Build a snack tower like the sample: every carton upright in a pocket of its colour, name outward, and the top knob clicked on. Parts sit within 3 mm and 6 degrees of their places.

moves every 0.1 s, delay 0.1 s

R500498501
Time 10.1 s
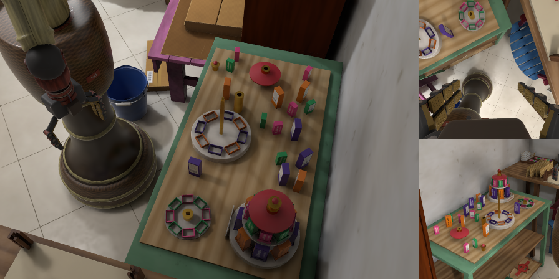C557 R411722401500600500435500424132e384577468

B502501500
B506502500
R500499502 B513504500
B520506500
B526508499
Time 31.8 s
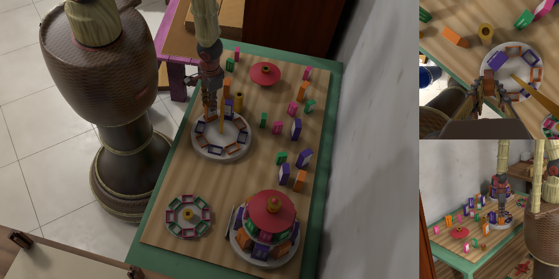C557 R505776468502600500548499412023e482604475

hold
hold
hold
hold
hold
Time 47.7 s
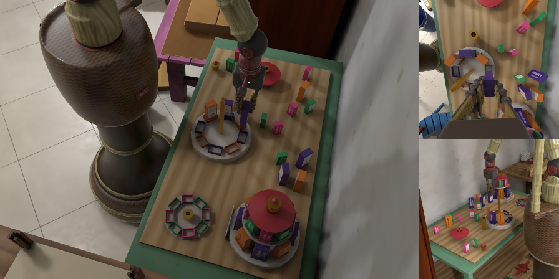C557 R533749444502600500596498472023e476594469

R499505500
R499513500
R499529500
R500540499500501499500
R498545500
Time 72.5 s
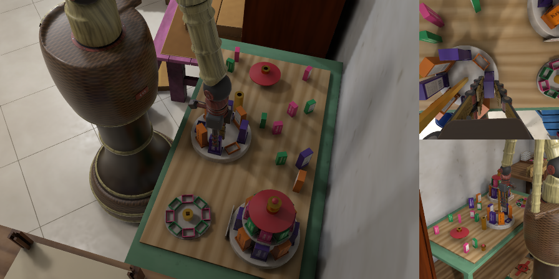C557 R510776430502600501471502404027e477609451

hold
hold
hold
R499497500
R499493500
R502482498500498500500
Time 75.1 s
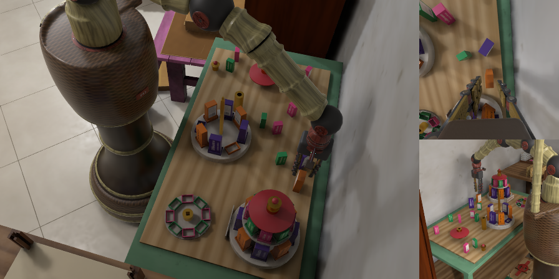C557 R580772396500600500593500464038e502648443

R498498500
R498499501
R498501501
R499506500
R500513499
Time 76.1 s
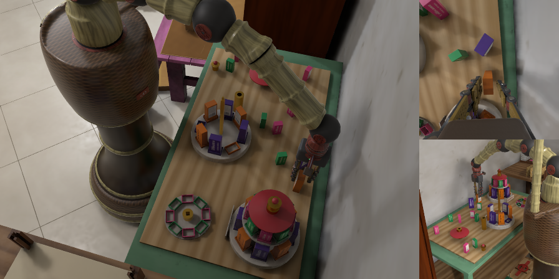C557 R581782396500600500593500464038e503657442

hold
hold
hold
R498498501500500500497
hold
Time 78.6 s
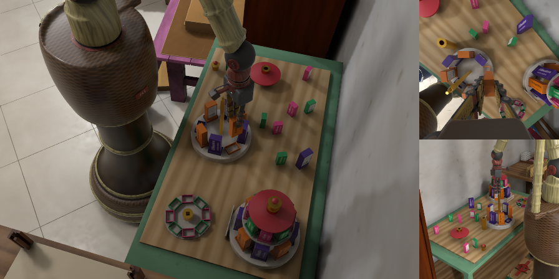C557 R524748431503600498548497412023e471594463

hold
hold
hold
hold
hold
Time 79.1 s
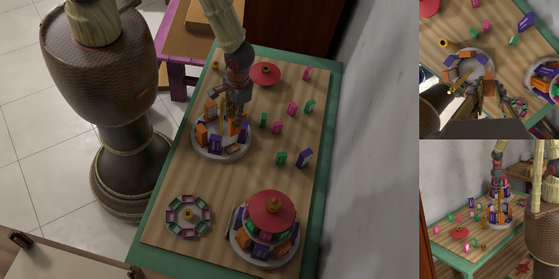C557 R524749432502600498547498412023e470593463

R499505500
R499514500
R498529501500499499500
R498540501
R497545501500499499500
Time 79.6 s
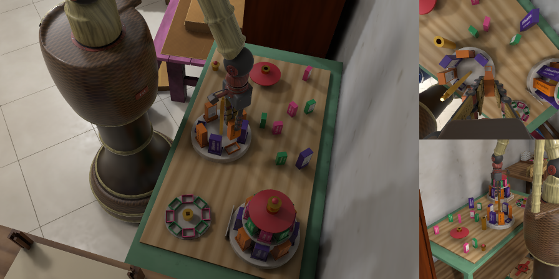C557 R524757432502600499548498412023e473597461

R498540500
R499525500
R498512500
R498502500
hold
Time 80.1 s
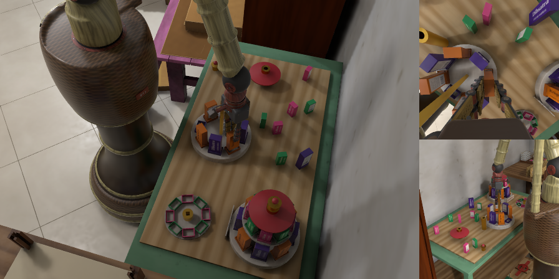C557 R524772432503600499548498413023e480609457

hold
Re507500498
hold
hold
hold
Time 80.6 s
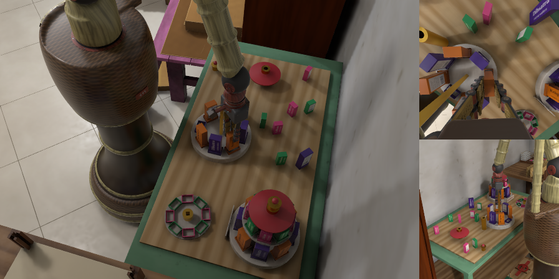C557 R524772432503600498548497413023e481609457

R499499500
R499501500
R499503500
R499504500
R499504500
R499503500
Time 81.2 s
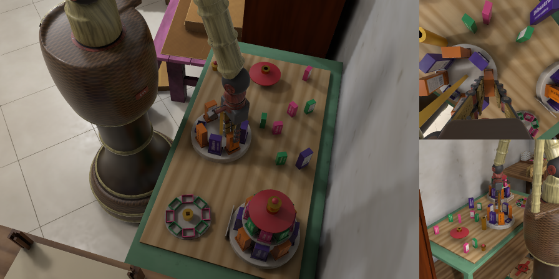C557 R524773432503600499548497413023e482610456

R499503500
R498503500
R498503500500500500515
hold
hold
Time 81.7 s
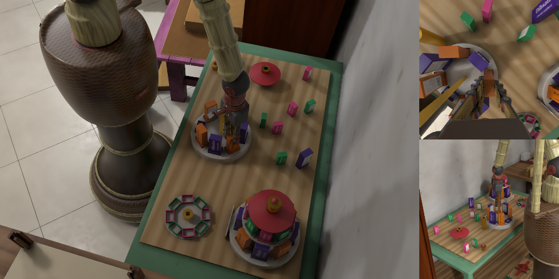C557 R524776432503600499548497413023e483612456

hold
hold
hold
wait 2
R499497500
R499493500
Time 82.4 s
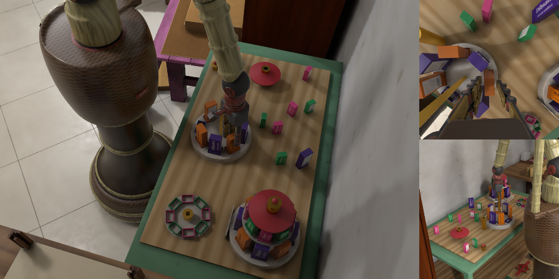C557 R524776432503600499548497413038e483612456

R499480500
R502467499
R513460497500499500500
R526464495
R545477491500498501500
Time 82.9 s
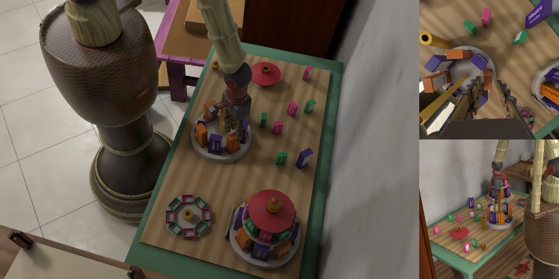C557 R526766431503600498549497413038e479605458

R560491487500498501500
R568503485501498501500
R569507485501498500500
R567508486500498500500
R566508487500498499500
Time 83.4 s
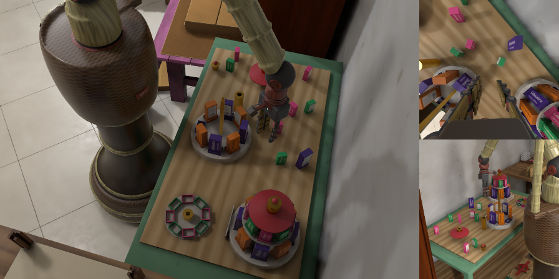C557 R555762425500600499552499414038e491615458

R563510488500497499500
R558513488
R542517491500498499500
R526518494
R509512497
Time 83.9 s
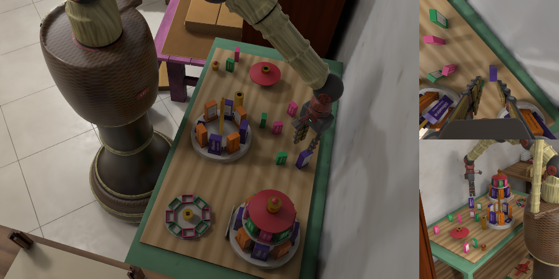C557 R586769419499600500555501416038e505640455

R502504499
hold
hold
hold
hold
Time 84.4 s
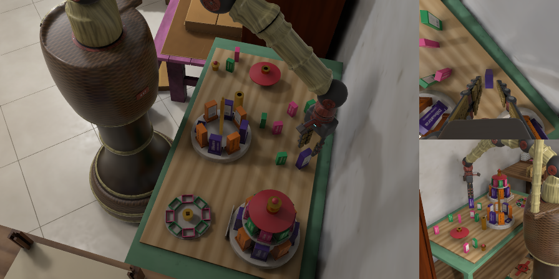C557 R588772419500600500555500417038e507645455

hold
R498500500
R497503500500501500500
R497510499500502500500
R498516499500503500500
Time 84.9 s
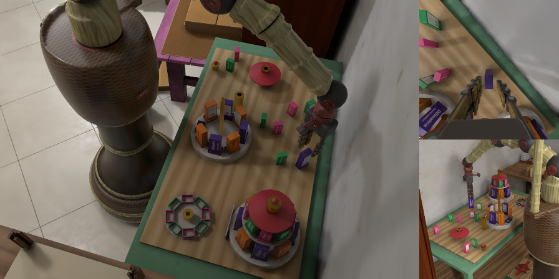C557 R588773419500600500555500416038e507646455

R498520499
R498519500500501500484
R498513500
R498506501
hold
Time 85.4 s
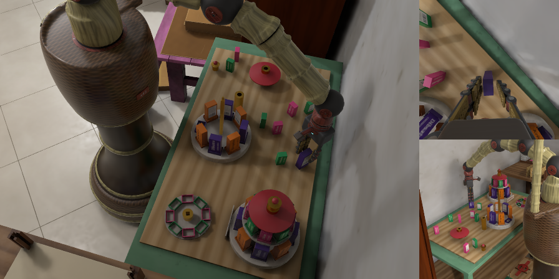C557 R588783418500600500552500415038e508653454

hold
hold
hold
hold
hold
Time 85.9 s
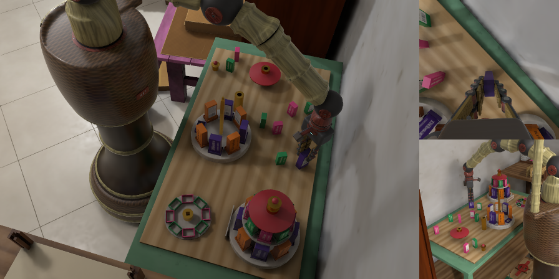C557 R588783418500600500553500415023e508654454

hold
R498497500
R498493499
R494480498500499500500
R489465496500498500500
R479452491500497499500
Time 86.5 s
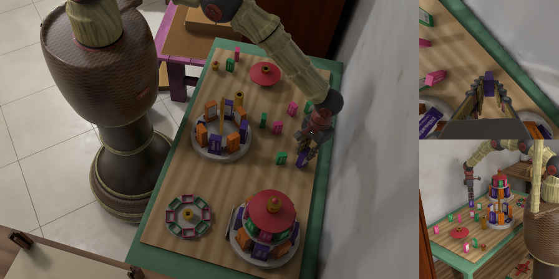C557 R587779418500600500553500415023e508651454

R468448487500495500500
R453456484500493500500
R443468482500491501500
R434479485500489501500
R431481488500488501500
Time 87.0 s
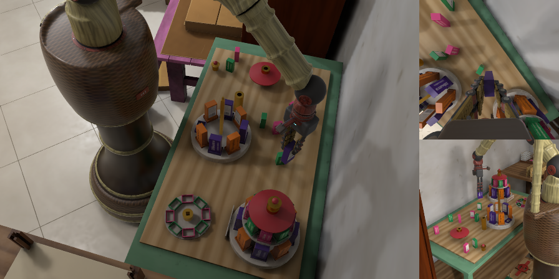C557 R567759411501600499562499422023e496625452

R429482496501487501500
R429482503501486501500
R431483513500486501500
R433484522500486501500
R437486532500485501500
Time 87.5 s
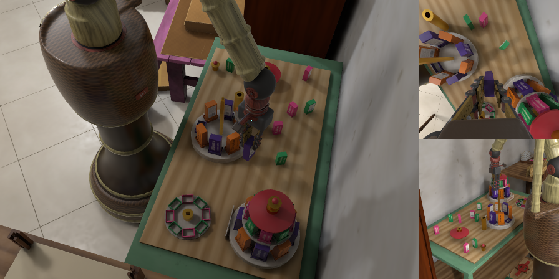C557 R533751412502600499579498438023e477604451

R441490540500485501500
R447494548500486501500
R452496554500487501500
R458498559501488501500
R463498560501488501500
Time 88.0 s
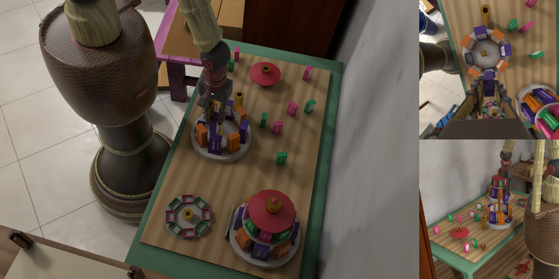C557 R506748435502600499591498459023e462589463

R471499553501490501500
R479500542501493501500
R488500525501496501500
R495500511
hold
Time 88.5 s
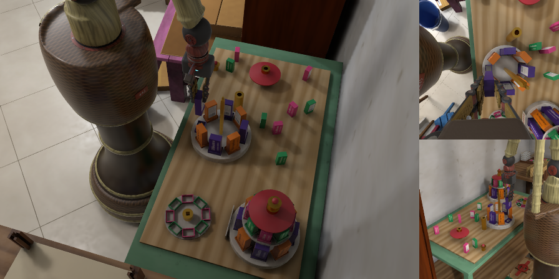C557 R495748456501600499596499471023e457584474

hold
R499498500
hold
hold
R499505500
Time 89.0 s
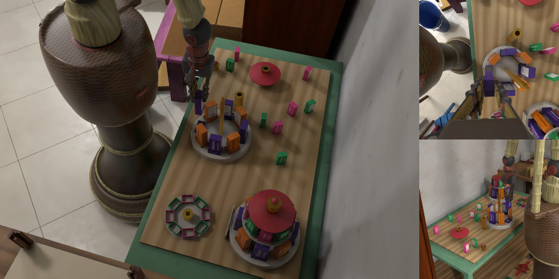C557 R495749456500600500596500471023e457584475

R499514499
R498529499501500499500
R498540500
R498544500
R498539500
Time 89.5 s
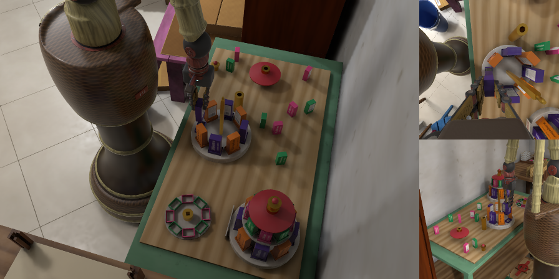C557 R495762456501600501596499471023e464591470

R498526500
R498513500
hold
hold
hold
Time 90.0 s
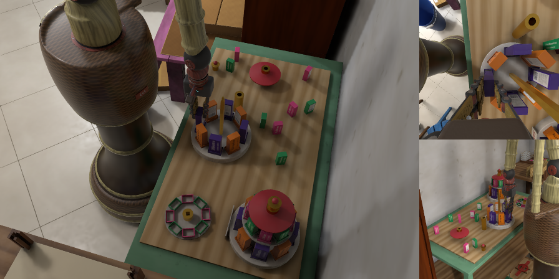C557 R495772456501600501596499471023e472601466

hold
R499499500
hold
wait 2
R499499500
hold
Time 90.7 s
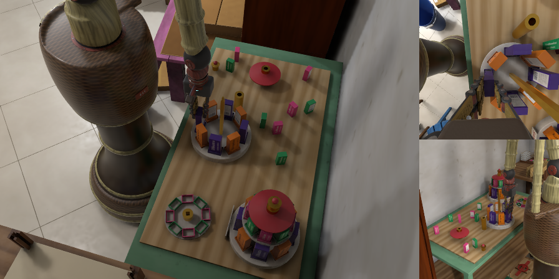C557 R495772456501600501596499471023e472601467

hold
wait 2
R498500500
R498502500
R498504500
R499504500
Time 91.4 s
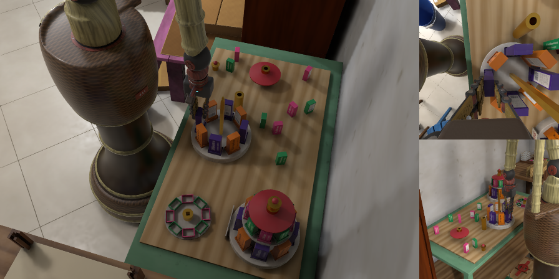C557 R495773456501600501596499471023e472602466

R499504500
R499503500
R499503500
R499503500500500500515
R498502500
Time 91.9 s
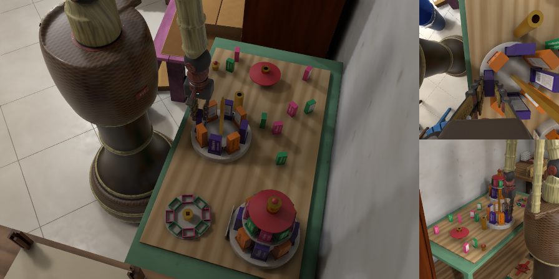C557 R495776456501600501596499471023e474604466

hold
hold
hold
hold
hold
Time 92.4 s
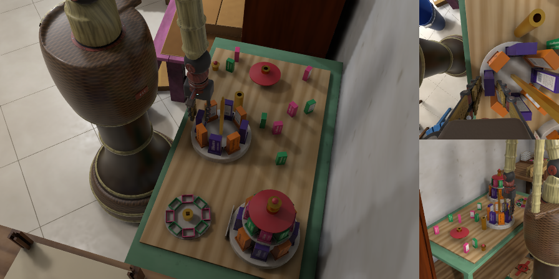C557 R495776456501600501596499471038e474605465

hold
R499497500
R499493500
R500482502500502500500
R502473507500505500510
R508471521500516500500
R516477535500526500500
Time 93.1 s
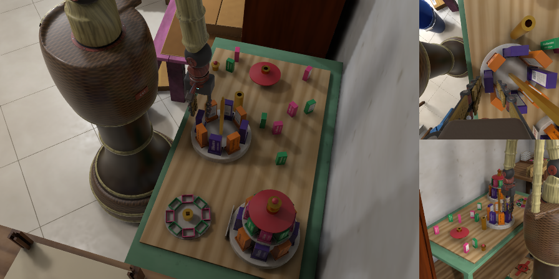C557 R496769457501600500594499466038e472600468

R526487543500536501500
R533495544500541501500
R541499539501545500500
R547500533501546500500
R551502524501545500500
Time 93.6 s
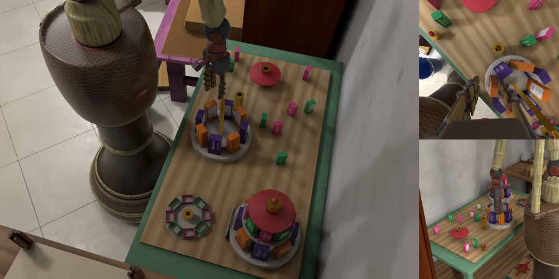C557 R512765478500600499553499415048e477596484

R552507517501541500500
R542513509501532499500
R528517504501521499500
R513514501500510499500
R504506501500504499500
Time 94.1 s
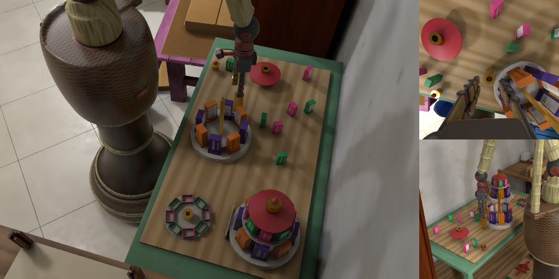C557 R532771484499600500501500400048e488605489

R499501501
hold
hold
hold
hold
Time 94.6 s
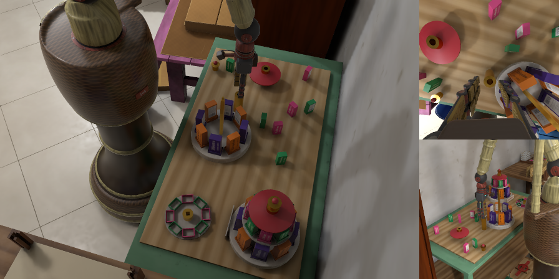C557 R533772484500600500499500400048e490607489

hold
R498500499
R498503499
R498511498
R499516498500500500483
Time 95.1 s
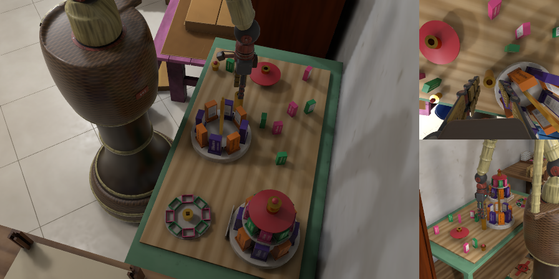C557 R533773484500600500499500400048e490608489

R498515499
R500508500
hold
hold
hold
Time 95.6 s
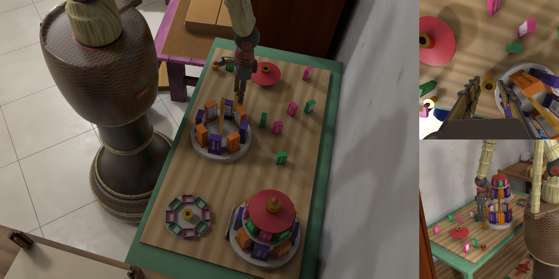C557 R533779483500600500499500400042e493613488

hold
hold
hold
R498499500500500499496
hold
hold
